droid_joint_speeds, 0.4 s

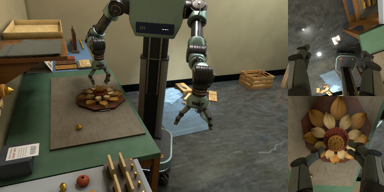R joints -26 37 138 34 -104 -97, 273 -305 134, 0 -1 -100, -56 83 0, 60, tips 0 -39 145, 12 38 146, -12 38 146. L joints 51 0 47 0 -98 90, 656 237 160, 0 0 -100, 0 -100 0, 126, tips 0 75 145, 12 -74 147, -12 -74 147. Torso joints 773. Base. Camera 1501 94 720, -88 -9 -47, -13 99 5

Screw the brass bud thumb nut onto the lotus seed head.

[0.01, 0.06, 0.04, 0.06, -0.01, -1.20, 0.52, 0.000, 0.000, 0.000, 0.000, 0.000, 0.000, 0.000, 0.000, 0.000, 0.00, 0.00, 0.00, 0.00, 0.00, 0.00, 0.00, 0.000, 0.000, 0.000, 0.000, 0.000, 0.000, 0.000, 0.000, 0.000, 0.000, 0.000, 0.000, 0.000]
